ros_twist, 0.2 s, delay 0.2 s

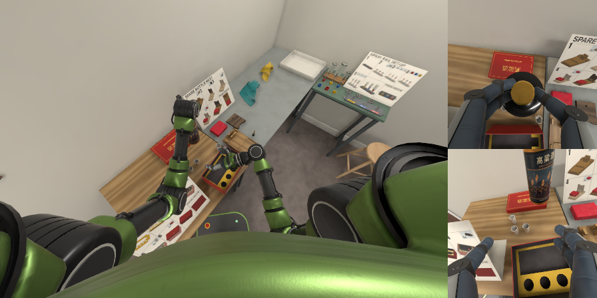R 430 -6 1066, 49 61 -62, 71 -69 -13, 101, tips 0 -58 147, 12 61 148, -12 60 148. L 650 120 1156, 36 40 -84, 71 -70 -3, 26, tips 0 24 144, 12 -18 146, -12 -21 146. Base. Camera 98 -9 1783, 47 -6 -88, -13 -99 0

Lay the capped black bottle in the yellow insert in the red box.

right_twist: {linear: {x: 0.176, y: 0.129, z: 0.075}, angular: {x: 0.62, y: -0.64, z: 0.48}}
right_gripper: {position: 0.115}
right_thumb: {thumb_x: 0.000, thumb_y: 0.000, thumb_z: 0.000}
right_index: {index_x: 0.000, index_y: 0.000, index_z: 0.000}
right_middle: {middle_x: 0.000, middle_y: 0.000, middle_z: 0.000}
left_twist: {linear: {x: -0.077, y: 0.119, z: 0.150}, angular: {x: -0.01, y: -0.16, z: -0.22}}
left_gripper: {position: 0.011}
left_thumb: {thumb_x: 0.000, thumb_y: 0.000, thumb_z: 0.000}
left_index: {index_x: 0.000, index_y: 0.000, index_z: 0.000}
left_middle: {middle_x: 0.000, middle_y: 0.000, middle_z: 0.000}
cmd_vel: {linear: {x: 0.000, y: 0.000}, angular: {z: 0.00}}
